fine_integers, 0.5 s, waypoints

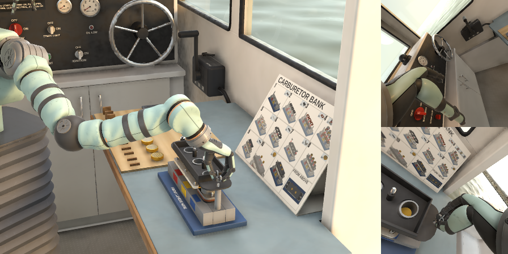R 158 -816 148, -1 0 -100, 68 -73 0, 7, tips 12 28 104, 18 47 105, 3 48 105. L 440 368 383, 0 0 -100, -100 0 0, 81, tips 13 10 103, 18 -89 104, 3 -89 105. Base. Camera -817 -1516 786, 72 58 -39, 63 -78 0
15814,-81576,14819,-29199,-11515,71,710,1242,2784,10413,1770,4745,10526,306,4763,10531,43992,36848,38297,-22178,22196,5,8060,1272,1027,10333,1779,-8898,10428,345,-8948,10526,0,0,0

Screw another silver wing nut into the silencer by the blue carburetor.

15890,-81443,14644,-29024,-11447,594,0,1272,3548,10196,1730,4328,10390,365,4335,10341,43989,36857,38294,-22190,22208,-8,8060,1272,1027,10333,1779,-8899,10428,345,-8948,10526,-1,-1,5
